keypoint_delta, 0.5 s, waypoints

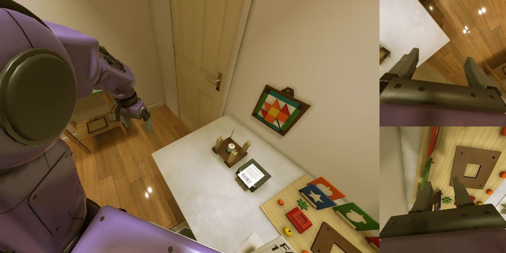R 677 549 27, 0 100 1, -57 0 -82, 42. L -210 385 354, 0 100 0, -95 0 30, 94. Base. Camera 715, 0 74 68, 100 0 0

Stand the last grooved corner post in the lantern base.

R605506383519500482487500514 L500500501 B500500500
